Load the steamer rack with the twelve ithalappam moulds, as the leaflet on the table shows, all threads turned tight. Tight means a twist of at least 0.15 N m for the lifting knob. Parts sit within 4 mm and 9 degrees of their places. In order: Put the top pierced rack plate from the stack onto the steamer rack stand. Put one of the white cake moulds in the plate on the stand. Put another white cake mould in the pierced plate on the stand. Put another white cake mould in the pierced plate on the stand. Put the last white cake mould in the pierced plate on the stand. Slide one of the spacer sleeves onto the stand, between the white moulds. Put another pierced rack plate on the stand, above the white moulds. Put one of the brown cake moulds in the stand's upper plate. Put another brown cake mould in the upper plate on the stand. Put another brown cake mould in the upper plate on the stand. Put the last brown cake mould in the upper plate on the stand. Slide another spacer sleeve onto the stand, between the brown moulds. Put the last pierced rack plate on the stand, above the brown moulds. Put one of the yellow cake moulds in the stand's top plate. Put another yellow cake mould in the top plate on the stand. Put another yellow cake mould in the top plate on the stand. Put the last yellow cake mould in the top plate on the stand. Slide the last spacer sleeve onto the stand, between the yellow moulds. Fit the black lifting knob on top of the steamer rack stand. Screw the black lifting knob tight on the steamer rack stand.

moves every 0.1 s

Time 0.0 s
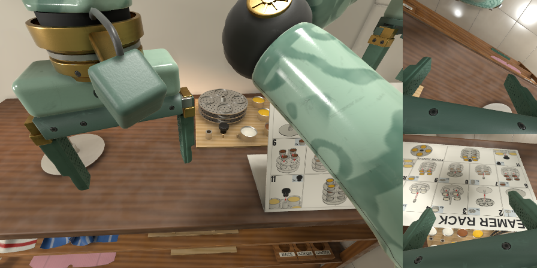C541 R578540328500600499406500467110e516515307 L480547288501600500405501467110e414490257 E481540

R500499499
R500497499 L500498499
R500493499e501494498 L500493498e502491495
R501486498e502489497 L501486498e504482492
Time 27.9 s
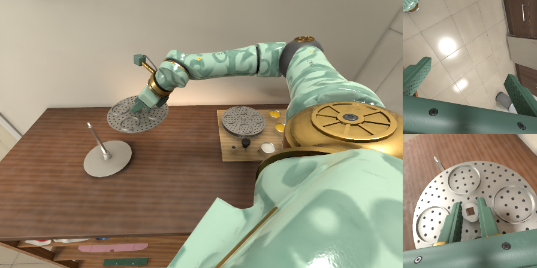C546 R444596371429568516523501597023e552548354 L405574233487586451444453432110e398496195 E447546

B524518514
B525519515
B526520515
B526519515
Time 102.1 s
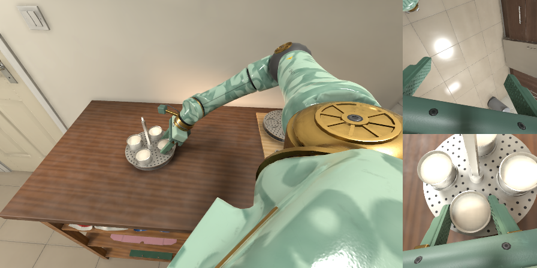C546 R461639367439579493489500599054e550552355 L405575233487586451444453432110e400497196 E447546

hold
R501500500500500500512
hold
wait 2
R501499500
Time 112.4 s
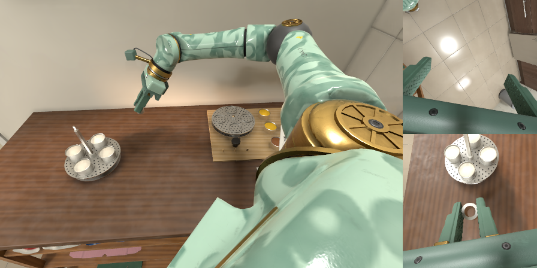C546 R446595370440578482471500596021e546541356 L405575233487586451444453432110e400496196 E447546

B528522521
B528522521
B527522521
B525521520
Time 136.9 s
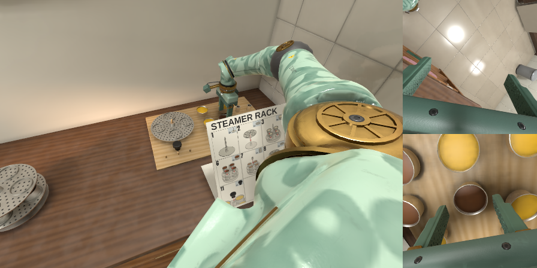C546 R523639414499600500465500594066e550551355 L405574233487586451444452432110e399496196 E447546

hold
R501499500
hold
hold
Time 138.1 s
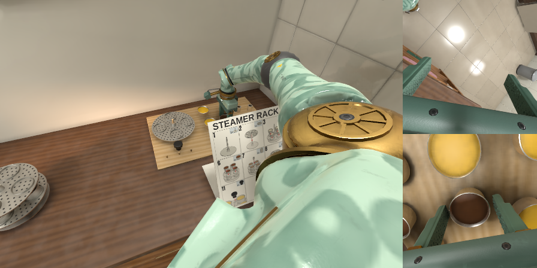C546 R525648414500600500465500594066e546557355 L405574233487586451444453432110e400496196 E447546

hold
hold
hold
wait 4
R501499500500500500484
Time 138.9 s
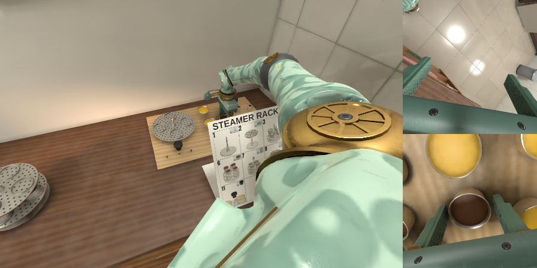C546 R525648415500600500465500594066e546557355 L405574233487586451444453432110e400496196 E447546

hold
hold
hold
R500495499500500500494
R499488499
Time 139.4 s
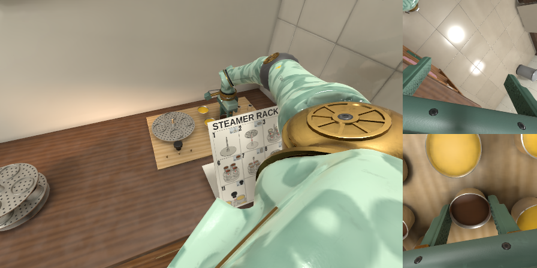C546 R525648415500600500465500594054e546557355 L405574233487586451444453432110e400496196 E447546

R497477497500501500500
R492467494500503500500
R483462489500505500500
R472463483499507500500
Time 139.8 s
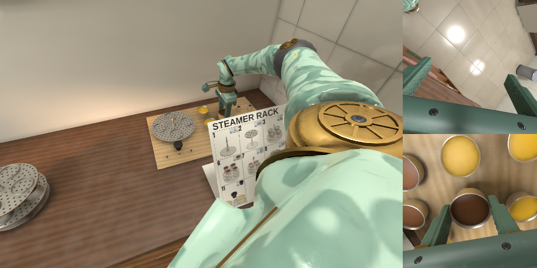C546 R523638413500600501468499595054e553549355 L405574233487586451444453432110e400496196 E447546

R463468478499510500500
R458474475499512500500
R455480473500512500500
R453484472500512500500
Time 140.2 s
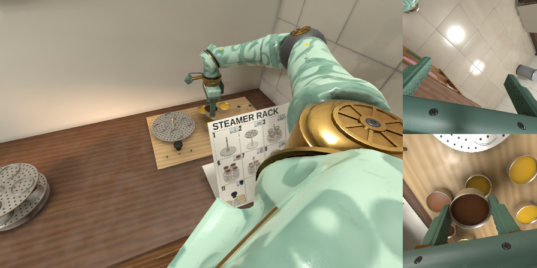C546 R505624402500600500484500599054e554544355 L405574233487586451444453432110e400496196 E447546

R453487472500513500500
R453489471500513500500e477493505
R453490472500513500500
R453490472500513500500
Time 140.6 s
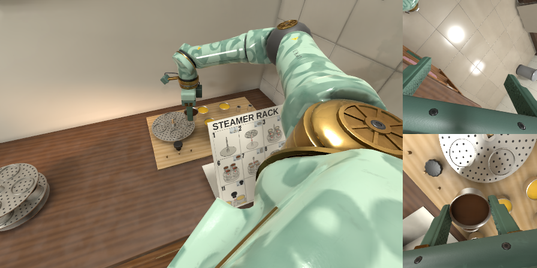C546 R485620390500600500503500600054e545541357 L405574233487586451444453432110e400496196 E447546

R455491473500513500500
R459491475500511500500
R467492480500509500500
R476494485500507501500
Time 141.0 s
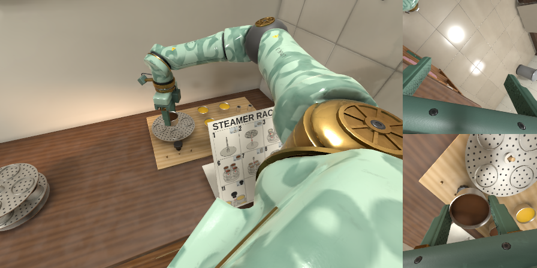C546 R468616380501600500519500598054e534540357 L405575233487586451444453432110e400496196 E447546

R486496491500504501500
R494498496
hold
hold
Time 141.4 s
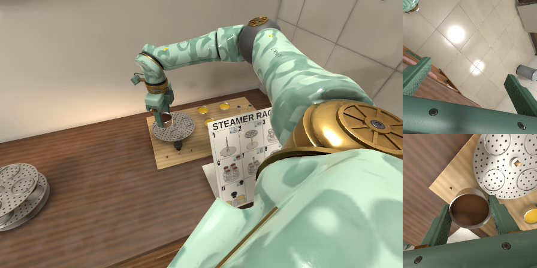C546 R464615378500600500523500597054e531540357 L405574233487586451444453432110e400496196 E447546

hold
B501502503
B505507511
B511514522
B516521532
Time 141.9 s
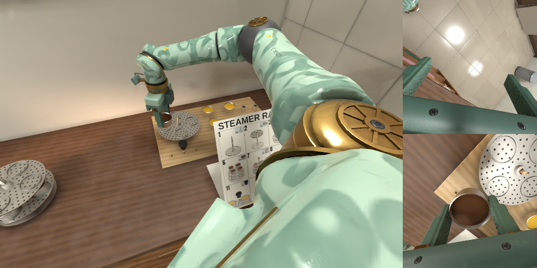C546 R464616378499600500523500597054e527540357 L405574233487586451444452432110e398496194 E447546

B520527540
B521529543
B520528542
B518524537
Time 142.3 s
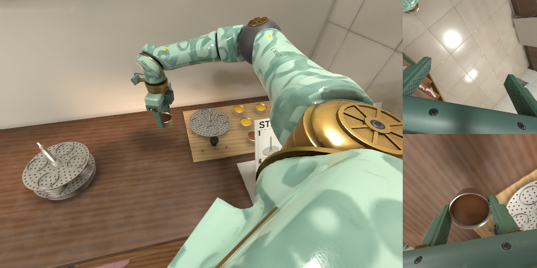C546 R464616378500600500523500597054e531540357 L405575233487586451444453432110e400496196 E447546

B514519528
B509511517
B505505508
B505505508
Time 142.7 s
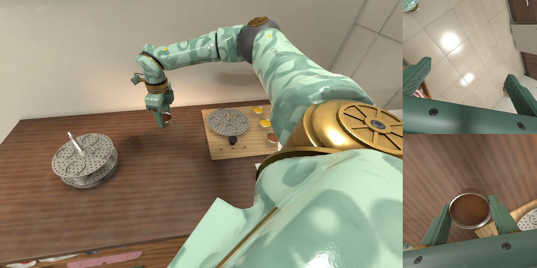C546 R464615378500600500523500597054e531540358 L405575233487586451444453432110e400496196 E447546

B510509516
B515514525
B520518531
B522520535
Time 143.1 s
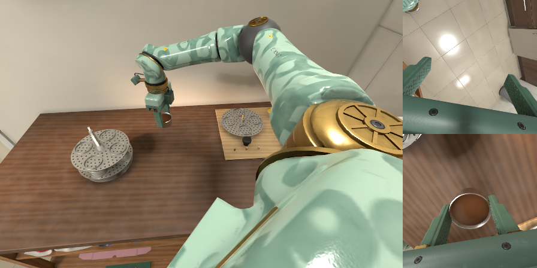C546 R464616378500600500523500597054e527540357 L405574233487586451444453432110e398496194 E447546

B523520537
B522520536
B520518533
B517515527
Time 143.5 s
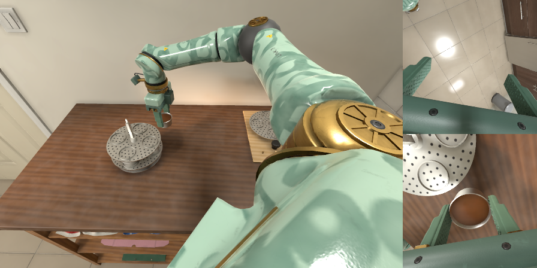C546 R464616378500600500523500597054e531540357 L405575233487586451444453432110e400496196 E447546

B512511519
hold
hold
hold
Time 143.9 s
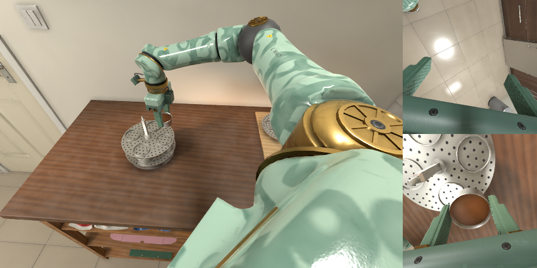C546 R464615378500600500523500597054e531540357 L405575233487586451444453432110e400496196 E447546

hold
hold
hold
hold
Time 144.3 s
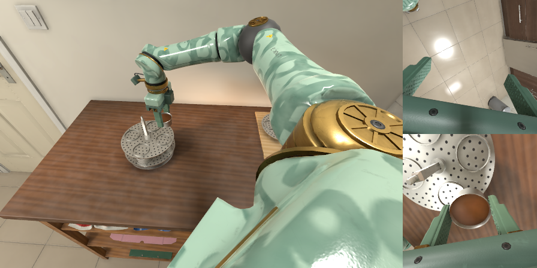C546 R464616378500600500523500597054e531540357 L405575233487586451444453432110e400496196 E447546

hold
hold
hold
R497499507
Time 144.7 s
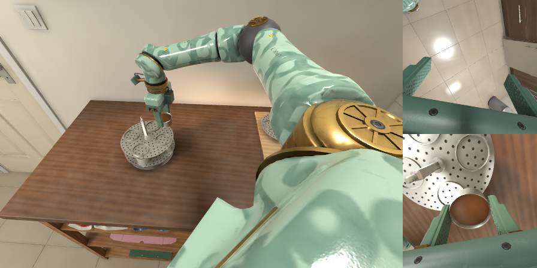C546 R464616378500600500523500597054e531540357 L405575233487586451444453432110e400496196 E447546

R494499516
R489499527
R486499535
R484499539
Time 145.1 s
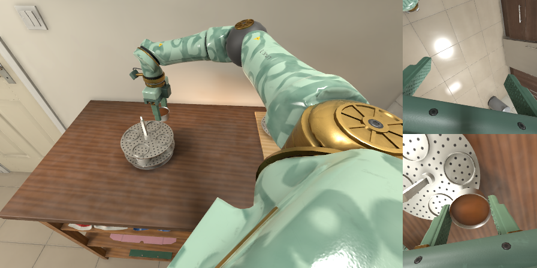C546 R461615386500600499523501597054e522541356 L405574233487586451444453432110e400496196 E447546

R484499539
R482500526
R474504496
R467507470
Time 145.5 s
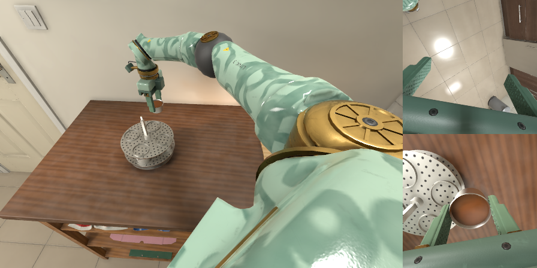C546 R453616399500600499523501597054e506545352 L405575233487586451444453432110e400496196 E447546

R465509458
R466508459
R469508462500500500500
R473507468
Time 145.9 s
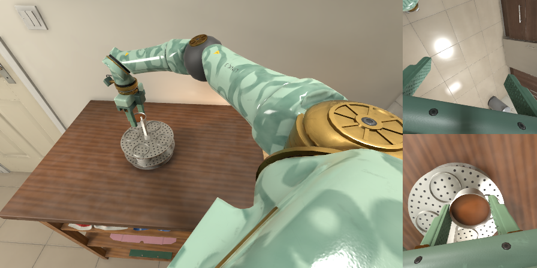C546 R439620382500600500523500597054e500546349 L405574233487586451444453432110e400496196 E447546

R480505476
R488502485
R495500493
hold
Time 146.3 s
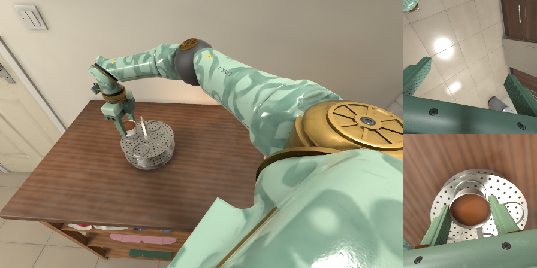C546 R431622373500600500523500597054e496547347 L405575233487586451444453432110e400496196 E447546

hold
R501506501
R500512501
R500514500
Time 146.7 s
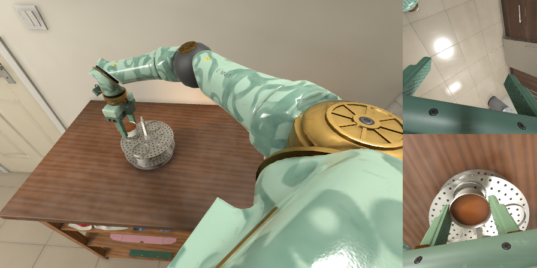C546 R431624374500600500523500597054e495549347 L405575233487586451444453432110e400496196 E447546

R500512500
R501507500
hold
hold
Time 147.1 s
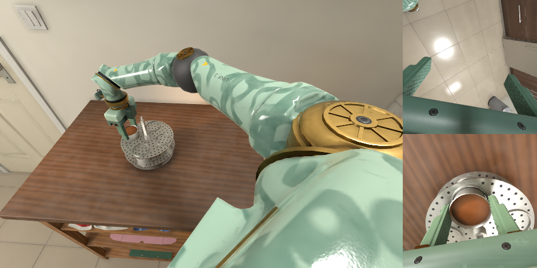C546 R431628374500600500523500597054e495551346 L405575233487586451444453432110e400496196 E447546

R500500500500500500512
hold
hold
hold
R500498500
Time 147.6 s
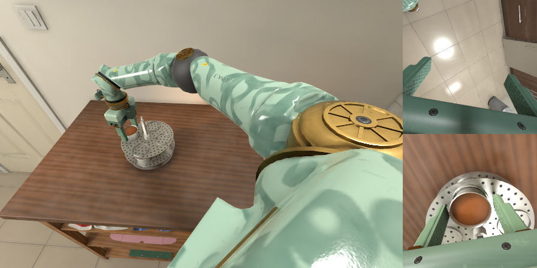C546 R431628374500600500523500597066e495551346 L405575233487586451444453432110e400496196 E447546

R500491500
R500483500
R501472499
R504465499
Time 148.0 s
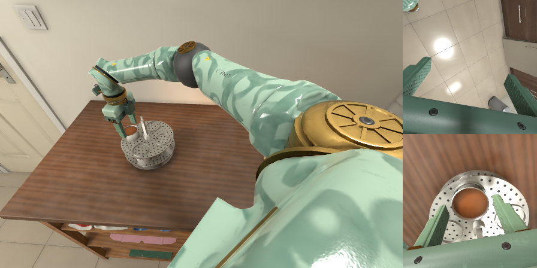C546 R431622374500600500523500597066e496547347 L405575233487586451444453432110e400496196 E447546

R517468500500501500500
R533478501
R545495501500502500500
R551508501
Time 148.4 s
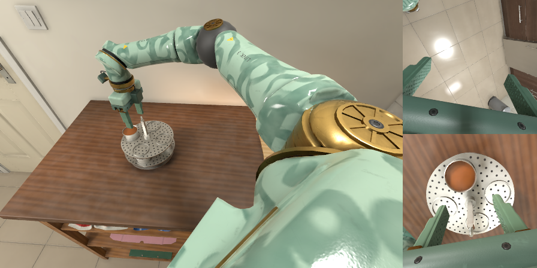C546 R442612374500600501524499597066e510540354 L405575233487586451444453432110e400496196 E447546

R553515501499502499500
R552516501
R552517500499502500500
R552517501499502500500
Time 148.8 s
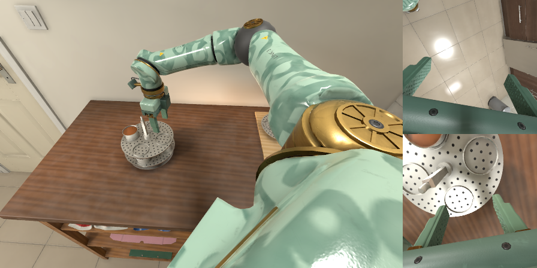C546 R464619375500600501527499596066e532541357 L405575233487586451444453432110e400496196 E447546

R550521501499502500500
R545525501
R530532500500501499500
R514535500
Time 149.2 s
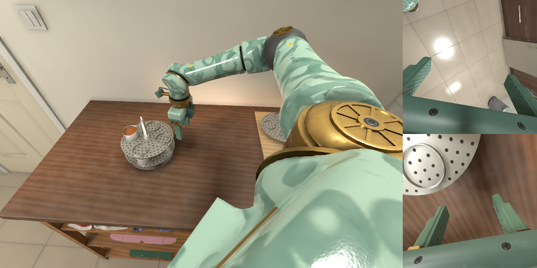C546 R482629376500600500529500596066e545545357 L405574233487586451444453432110e399496196 E447546

R504530500
R501521500
R501511500
hold
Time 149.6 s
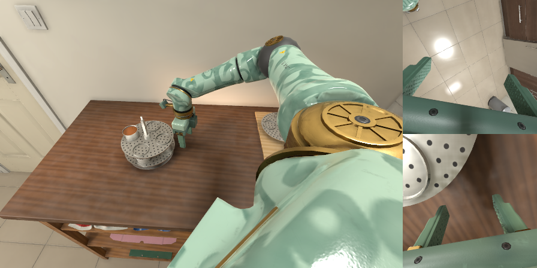C546 R483639376500600500529500596066e544549356 L405575233487586451444453432110e400496196 E447546

hold
hold
hold
hold
B498499499
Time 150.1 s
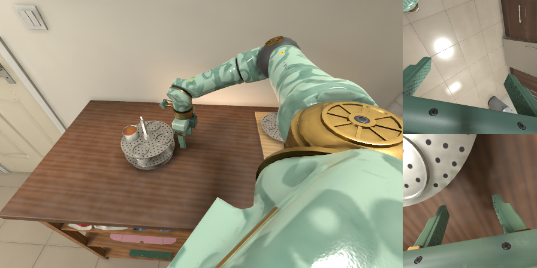C546 R483639376500600500529500596066e544549356 L405575233487586451444453432110e400496196 E447546

B493495494
B487489488
B480483481
B473479476
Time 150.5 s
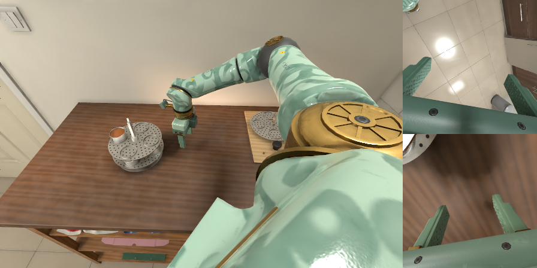C546 R483639376500600500529500596066e541549357 L405575233487586451444453432110e399496195 E447546

B468476472
B466474470
B465473469
B465473469
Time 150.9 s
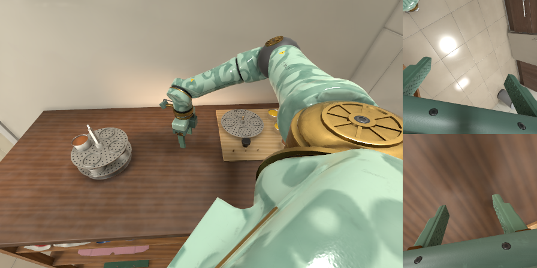C546 R483639376500600500529500596066e540549357 L405575233487586451444453432110e398496195 E447546

B467475471
B472478475
B478482480
B484487485
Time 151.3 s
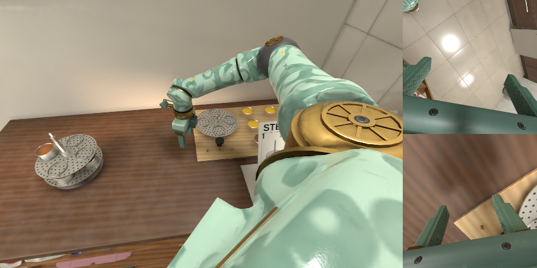C546 R483639376500600500529500596066e541549357 L405574233487586451444453432110e398496195 E447546

B491493492
B496496496
B494493494
B489487487
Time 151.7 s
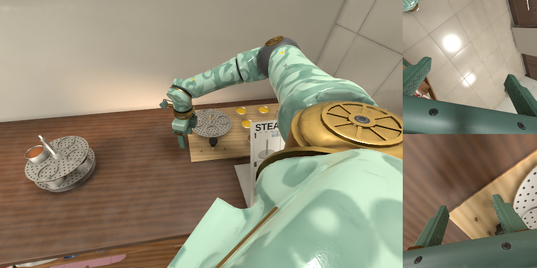C546 R483639376501600500529500596066e544549357 L406575233487586451444453432110e400496196 E447546

B484481481
B480476476
B477471472
B475468470
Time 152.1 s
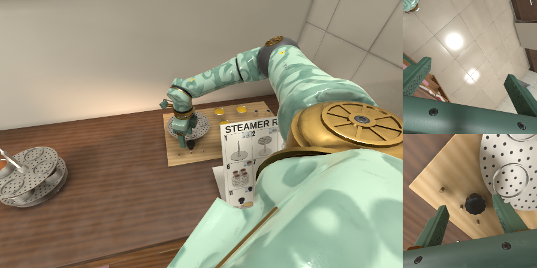C546 R483639376500600500529500596066e540549356 L405575233487586451444453432110e398496194 E447546

B473468469
B473468469
B475469470
B478473474
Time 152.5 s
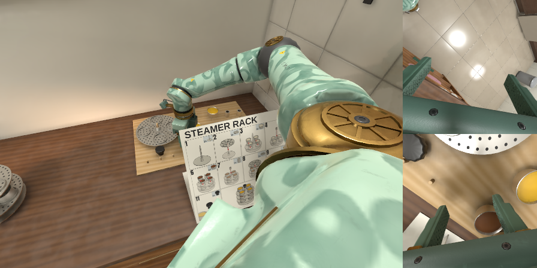C546 R483639376500600500529500596066e540549356 L405574233487586451444453432110e398496194 E447546

B481478478
B486483484
B492490491
hold
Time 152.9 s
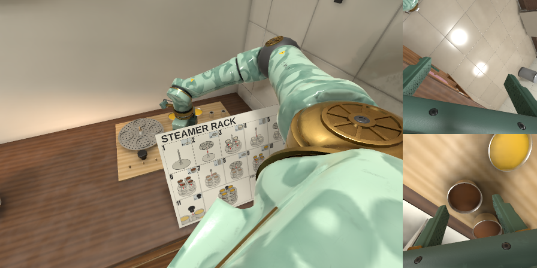C546 R482639376500600500529500596066e542549356 L405574233487586451444452432110e399496196 E447546

hold
hold
hold
hold
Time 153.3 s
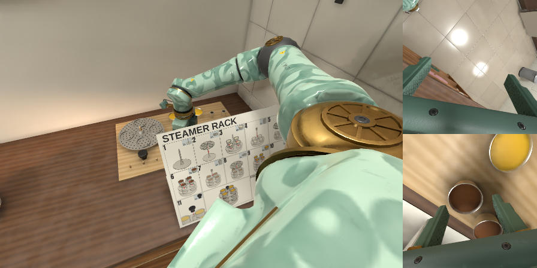C546 R483639376500600500529500596066e543549356 L405574233487586451444453432110e400496196 E447546

R499504498
R497508496
R498514496
R499517497
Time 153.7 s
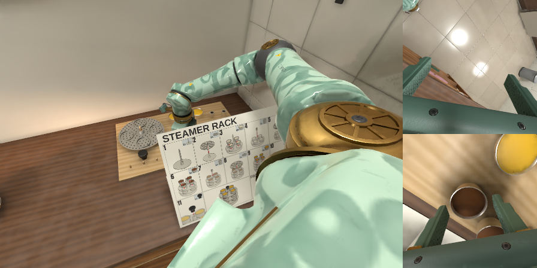C546 R482644374500600500529500596066e542551357 L405575233487586451444453432110e400496196 E447546

R500517498
R500513499
R501507500
hold
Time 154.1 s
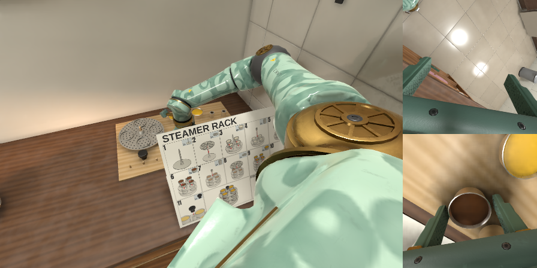C546 R482648374500600500529500596066e540553356 L405575233487586451444453432110e400496196 E447546

hold
hold
R500499500500500500484
hold
hold
